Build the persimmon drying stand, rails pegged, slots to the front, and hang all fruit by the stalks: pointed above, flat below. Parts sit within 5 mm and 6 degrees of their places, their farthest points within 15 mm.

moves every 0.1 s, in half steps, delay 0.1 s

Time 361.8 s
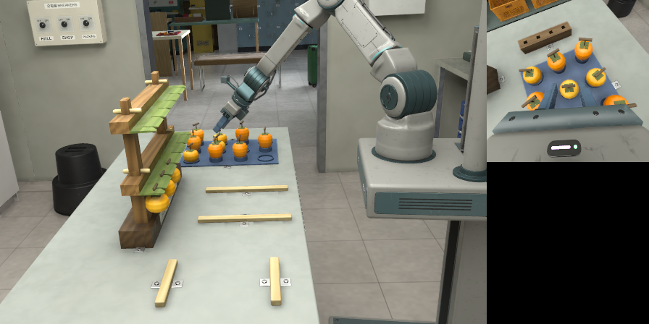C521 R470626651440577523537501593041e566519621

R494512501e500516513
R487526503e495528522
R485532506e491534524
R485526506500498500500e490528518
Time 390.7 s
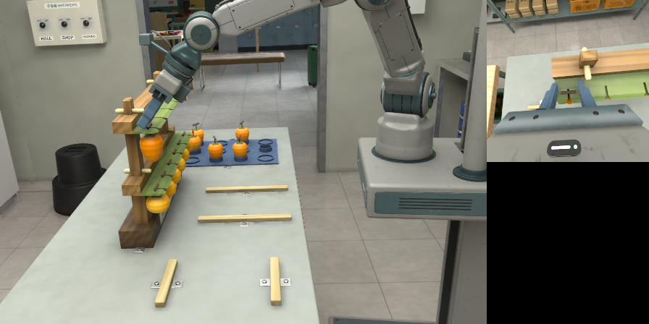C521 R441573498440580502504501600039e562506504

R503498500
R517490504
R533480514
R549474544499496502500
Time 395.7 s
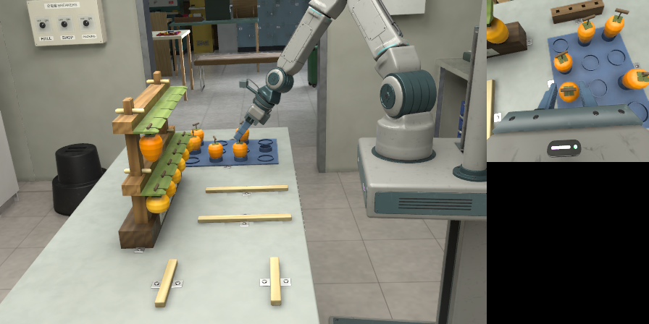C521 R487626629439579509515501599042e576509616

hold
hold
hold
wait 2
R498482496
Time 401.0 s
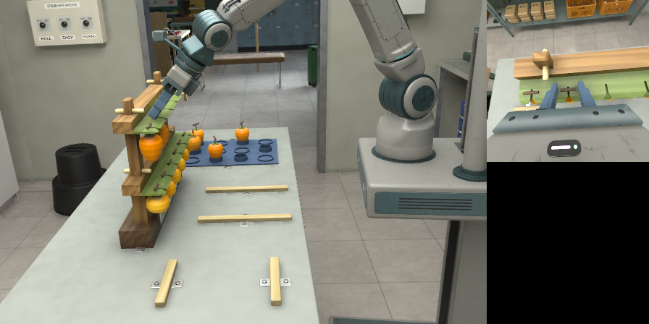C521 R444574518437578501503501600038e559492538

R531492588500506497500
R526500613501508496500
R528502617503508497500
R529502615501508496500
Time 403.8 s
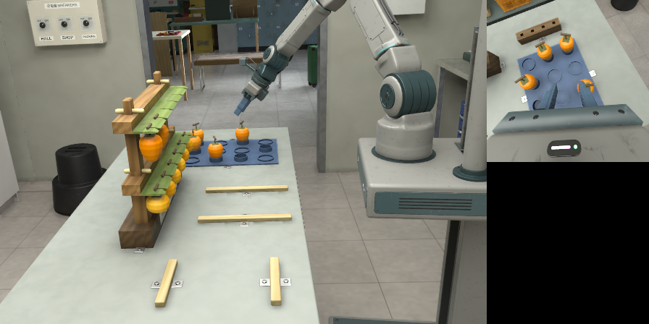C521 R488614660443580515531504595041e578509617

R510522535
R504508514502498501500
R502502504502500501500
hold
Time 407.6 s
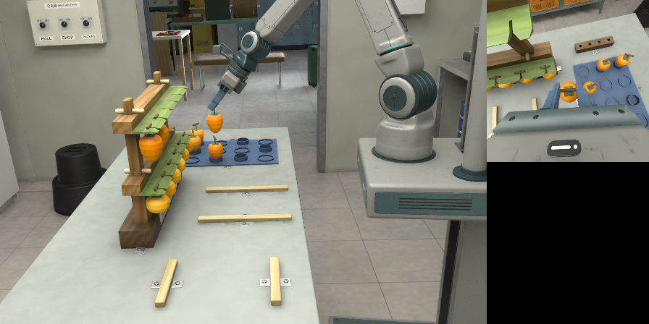C521 R469594607439579509516501599030e569492583

R474460387500492500500
R476462389500492500500
R476464389500492500500
R473466386500494503500
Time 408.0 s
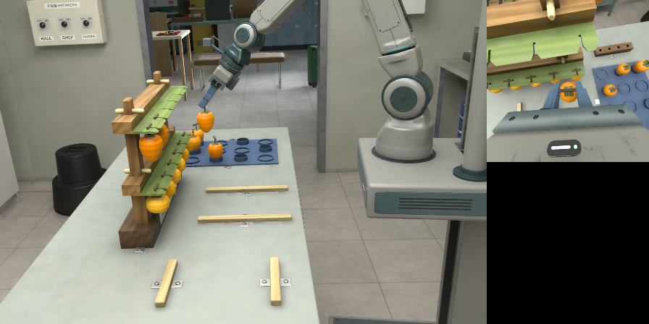C521 R464586584439579506511500599030e569488567

R473468386500494503500
R474470384
R474470384500494500500
R472472383
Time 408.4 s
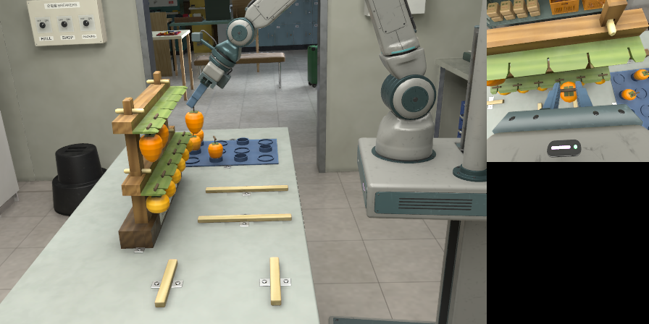C521 R459581565438578505508500600030e569487555

R473474392500496503500
R477478403500496503500
R484482429
R489488457
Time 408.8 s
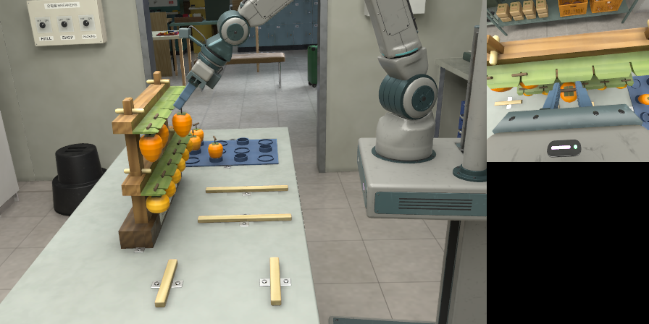C521 R453575540437578503504500600030e568488544

R495494481
hold
hold
hold
hold
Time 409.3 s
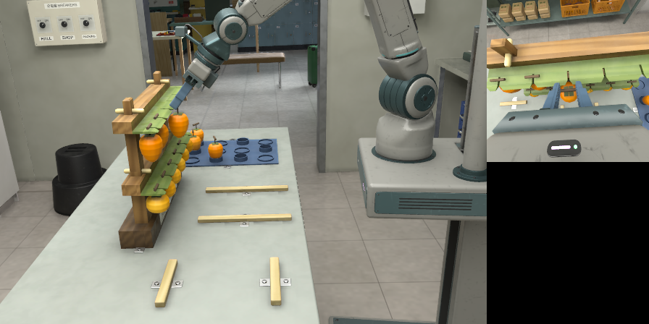C521 R453574537437578503504500600030e568488542

hold
R485500503500498500500
R471498504499498502500
R462500505
R467500501e474512491
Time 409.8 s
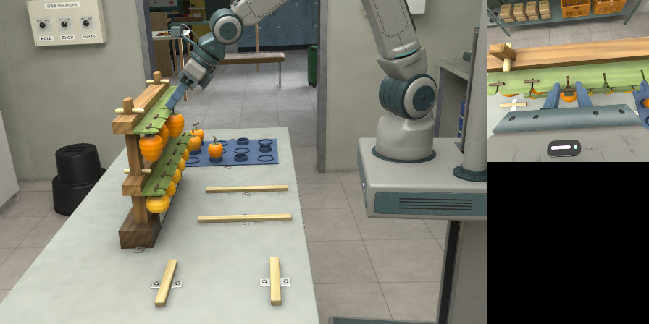C521 R449574537437577502503501600030e565489542

R474500499
R482500500
R489500501
R496500502500500500509
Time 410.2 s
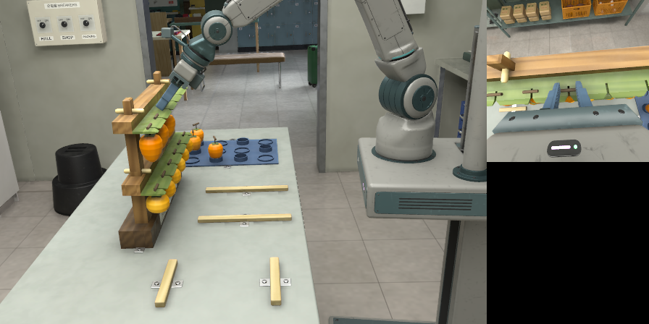C521 R444575537437577502503501600030e561491541

hold
hold
hold
hold
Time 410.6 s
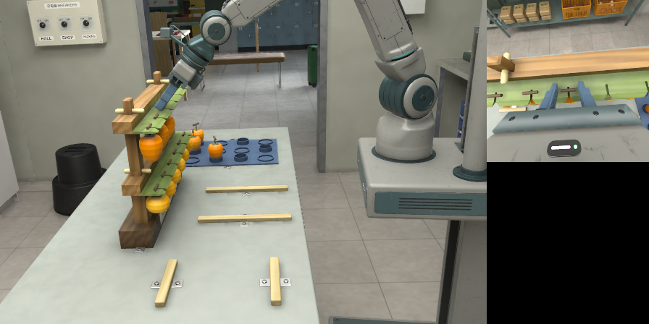C521 R443575537437577501503501600039e560491541

hold
R504498501
R516492506
R533488517500500497500
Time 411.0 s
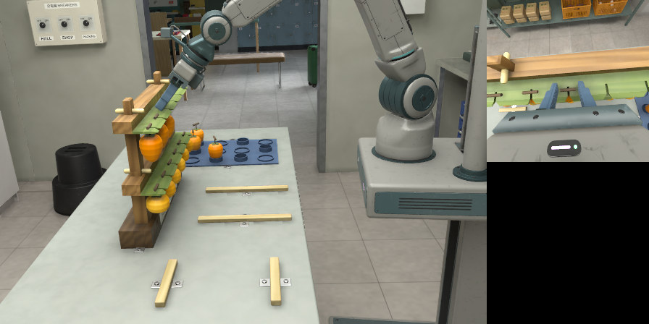C521 R444575537437577502503501600039e561491541

R547496550499498494500
R553510583501498490500
R553520605500500487500
R551520608500500487500
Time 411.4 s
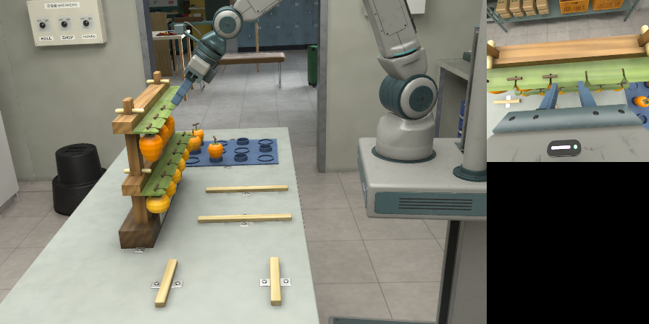C521 R453575549440580501502500600039e567488547

R546524607501498490500
R540528609501498493500
R528538610501498496500
R517542611501498498500
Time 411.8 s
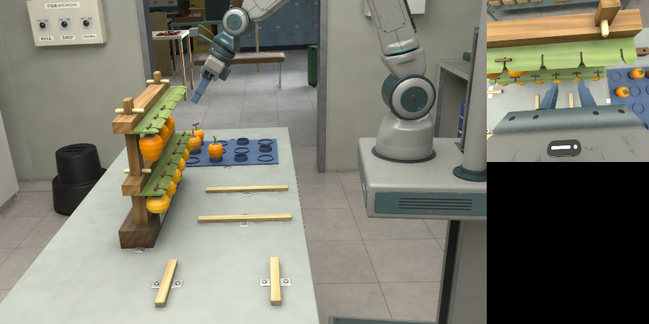C521 R461579568445583501502500600039e570487556

R505548609500496503500
R496552608502496507500
R491558604502496510500
R491562602501494508503
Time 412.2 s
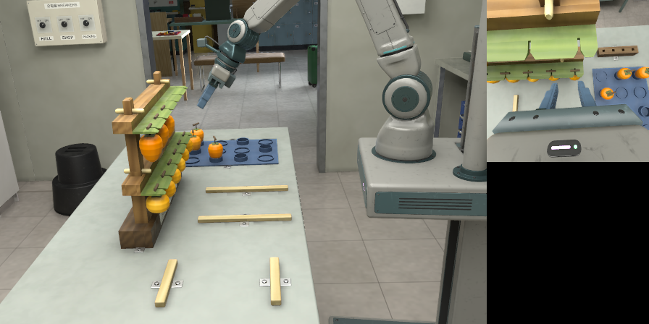C521 R463588590444583500499500600039e565489568

R499566598499490507500
R506570596499486507500
R514572592501484506500
R522574589500482503500
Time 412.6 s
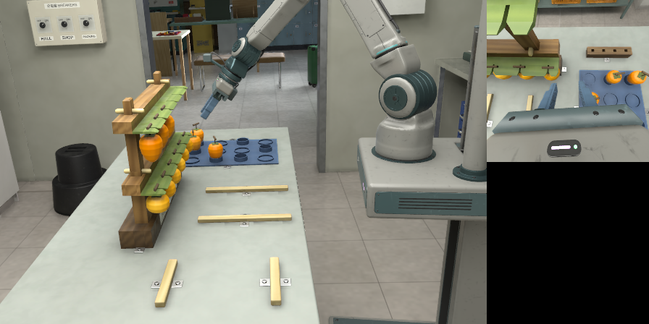C521 R462601610439579496493500600042e562498591

R528572578499482502500
R530566567497482500500
R526550547498486499500
R515530528500490500500
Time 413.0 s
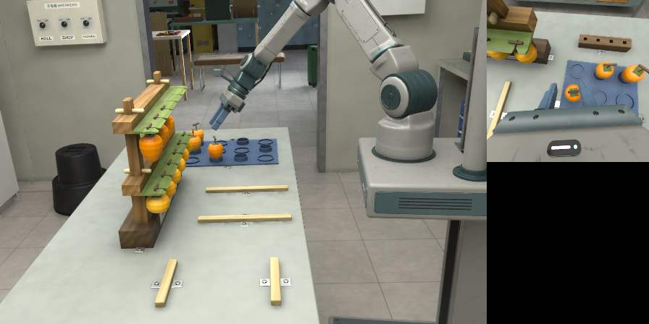C521 R468617628439578486479501598042e564510611

R507512511
R502504504
hold
hold
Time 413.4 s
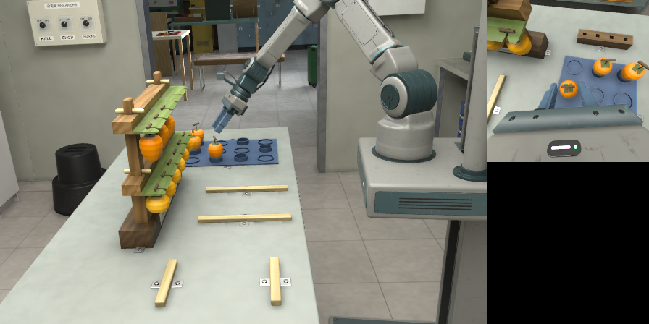C521 R469620630439578485476501597042e565514616

R494514498501500498500
R490526497
R487532494
R488526495
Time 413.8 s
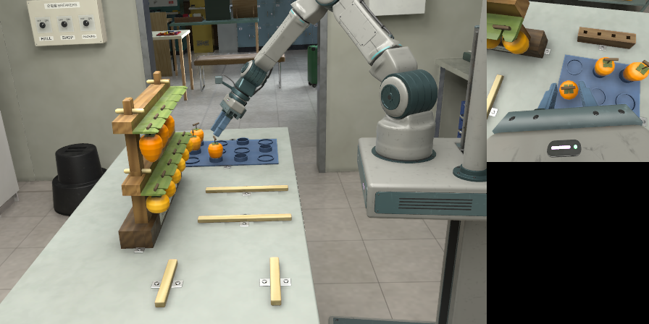C521 R468622630440579485476500597042e563515617

R493516496
hold
hold
R500498500500502500488
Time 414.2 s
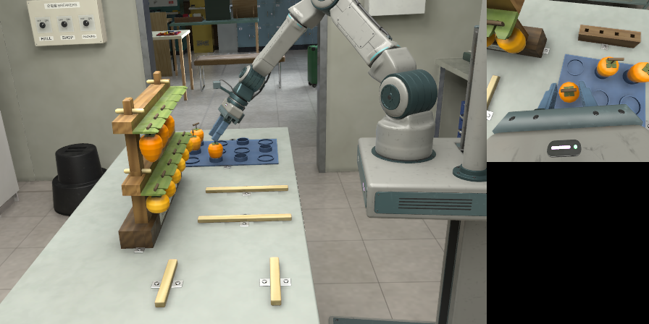C521 R466626629440579485476500597042e562518618

hold
R500500500
hold
hold
R498480499
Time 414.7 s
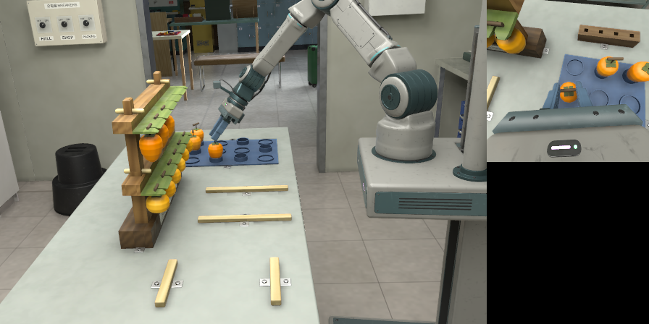C521 R466626629440579486477500597030e562518618

R496460492500504500500e497468466
R492436472502512501500
R490426450502520501500
R487420434502524501500
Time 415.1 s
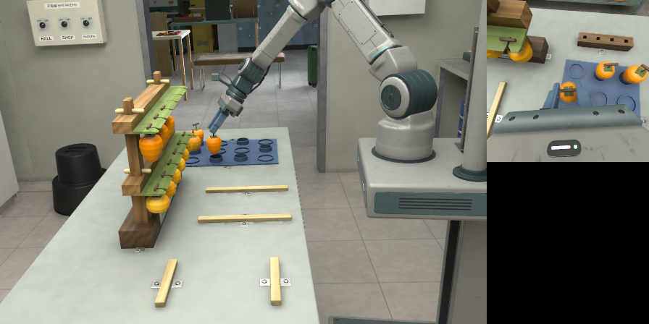C521 R465617626439579489482500598030e562513612

R486422426502526501500
R487426419502522501500
R490428416500518500500
R491430414499512502500
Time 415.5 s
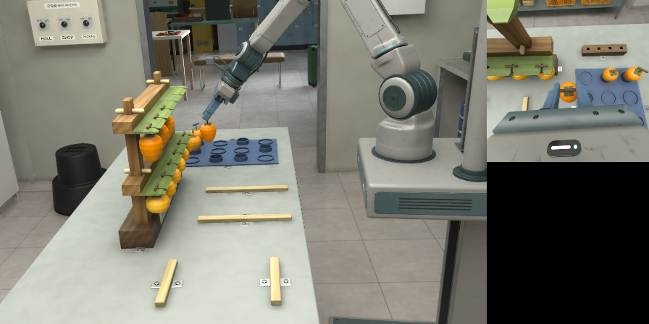C521 R463602611438578500499499600030e562499593

R492430413499508502500
R491436411
R488438409500504500500
R484444403
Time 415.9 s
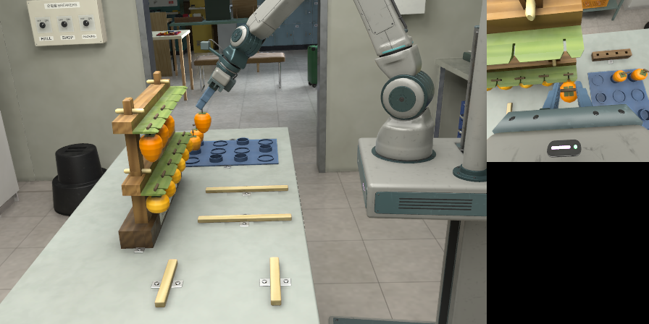C521 R461589593438578503504499600030e565490573

R481448401499502502500
R478456398
R475464399499498502500
R476470401
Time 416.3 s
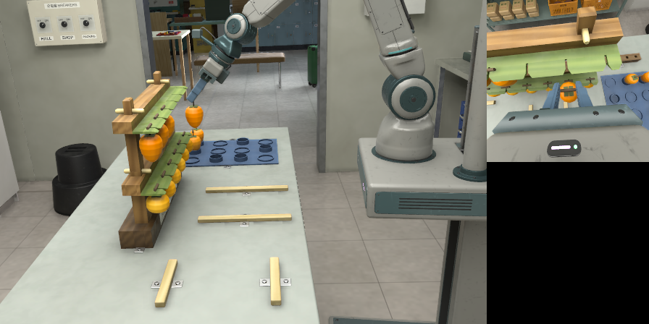C521 R457579573437578504506499600030e568487557

R478474414499496502500
R486480439
R491488464
R496494483
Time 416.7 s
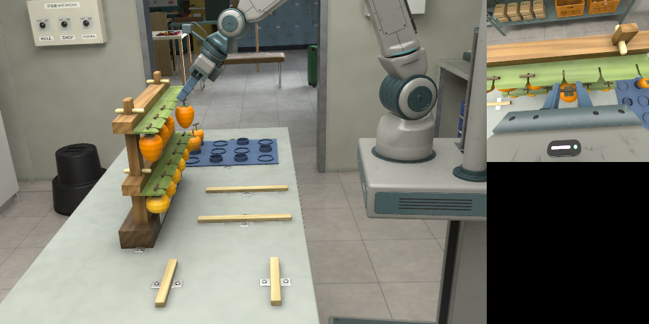C521 R454575559437577502503500600030e568487550

hold
hold
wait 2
R486498501
R472498503
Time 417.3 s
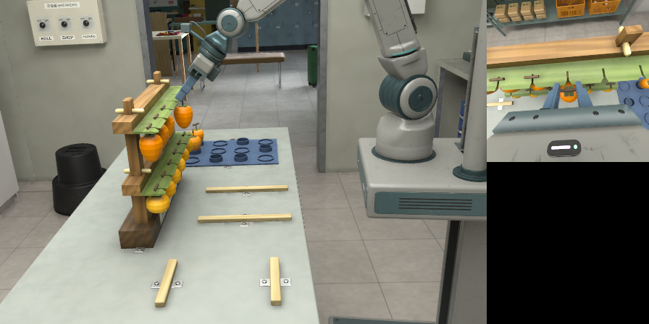C521 R453574556437577502503500600030e568487549

R463500503
R467500501
R473500501
R480500502
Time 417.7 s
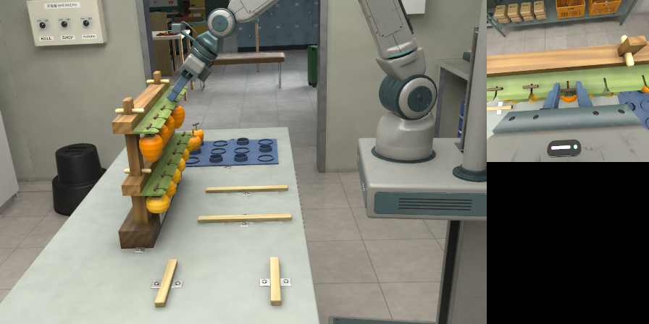C521 R448574557437578502503500600030e563489548

R489502501
R497500500499500502509
hold
R502498501
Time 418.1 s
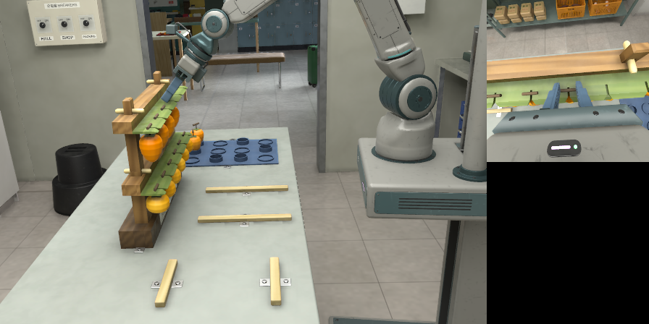C521 R444575557437577502503500600030e560491548

hold
hold
hold
R516492506501500498500
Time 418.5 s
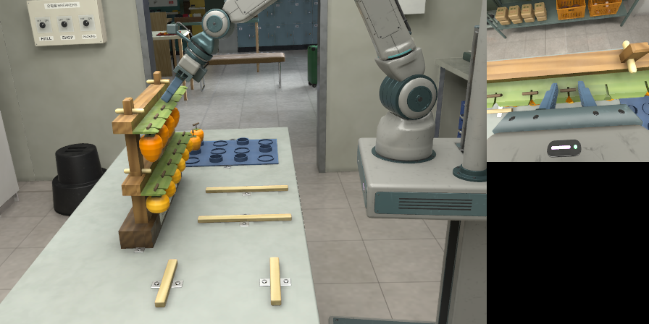C521 R444574557436577502503501600039e561490548

R531484516501500496500
R543482549506500487500
R543486583510500479500
R541494604511498475500
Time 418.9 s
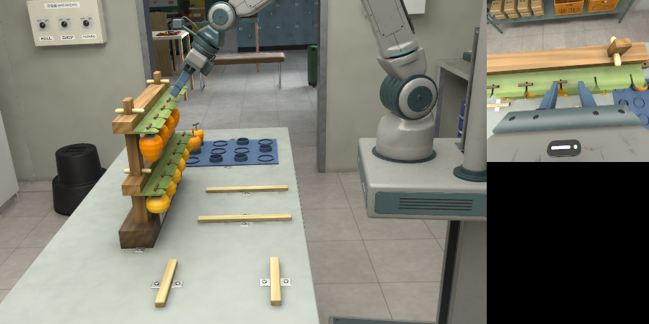C521 R450572563441581504503498600039e564489550

R537498609509496476500
R531508612505494481500
R520518610502492488500e476510535
R510528610498488496500
